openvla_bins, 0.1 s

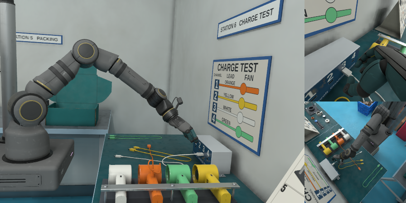R 155 151 897, 47 81 36, 37 19 -91, 14, tips 14 21 91, 14 58 91, 5 37 62. Base. Camera 356, 5 -99 -14

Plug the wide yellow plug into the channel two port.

122 127 136 132 104 122 43 128 128 128 128 128 128 128 128 128 128 128 128
